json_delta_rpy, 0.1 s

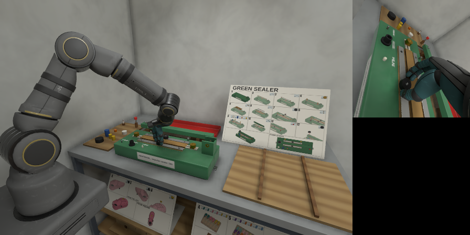R 455 -116 79, 1 0 -100, 60 80 1, 30, tips 11 18 104, 20 60 106, 6 61 106. Base. Camera -125 -499 437, 84 43 -34, 44 -90 -3

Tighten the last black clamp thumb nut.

{"arm": {"grip": 0.38}}
